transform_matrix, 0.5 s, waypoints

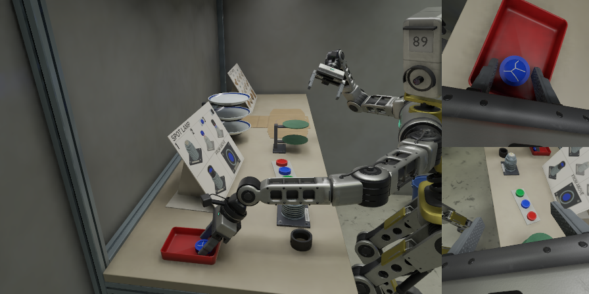R 399 -89 291, 3 84 -54, 92 19 35, 110. L 553 659 22, 55 27 -79, 45 -89 0, 57. Base. Camera 163 1233 602, 45 -80 -39, -88 -47 -5
right matrix: -0.399 0.916 0.031 0.399 0.508 0.193 0.840 -0.089 0.763 0.351 -0.542 0.291; gripper: 0.110
left matrix: 0.706 0.450 0.547 0.553 0.357 -0.893 0.274 0.659 0.612 0.002 -0.791 0.022; gripper: 0.057
base: 0.000 0.000 0.000

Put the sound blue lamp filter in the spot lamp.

right matrix: -0.399 0.916 0.031 0.399 0.508 0.192 0.840 -0.089 0.763 0.351 -0.542 0.291
left matrix: 0.706 0.441 0.554 0.552 0.352 -0.897 0.266 0.656 0.615 0.007 -0.789 0.046
